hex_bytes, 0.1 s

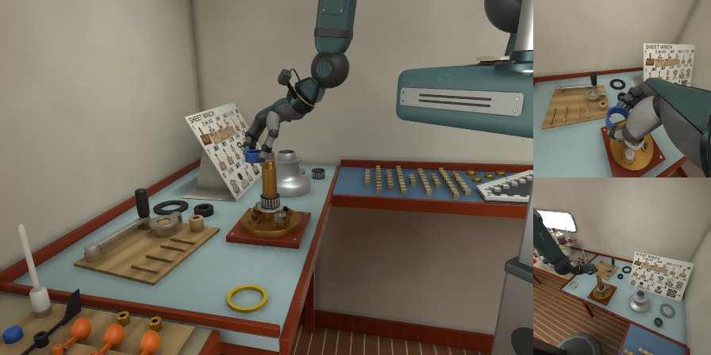R -33 186 784, -43 86 -29, -52 3 86, 40, tips 15 18 124, 22 73 125, 4 73 125. Base. Camera 408, -1 30 95, 100 4 0

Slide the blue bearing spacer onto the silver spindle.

76A8AE75A7AC80A87FBE1800800800800800800800800800800800800
